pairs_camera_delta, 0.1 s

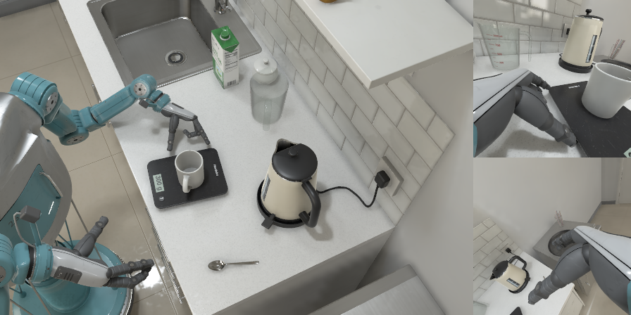R -204 157 898, 49 -32 81, 73 66 -18, 96, tips 15 -12 123, 21 106 124, 4 106 125. L -147 -41 1518, 16 98 14, -98 17 -6, 72, tips 15 12 123, 15 -106 124, 6 -44 79. Camera 2197, 0 -55 -84

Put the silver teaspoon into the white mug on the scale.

R: position x=+0 y=+0 z=+0 | L: position x=+0 y=-1 z=-1 rotation rx=+0.0 ry=+0.1 rz=+0.2 grip=-2 thumb thumb_x=+0 thumb_y=-2 thumb_z=+1 index index_x=+0 index_y=+5 index_z=+1 middle middle_x=+1 middle_y=+0 middle_z=-4
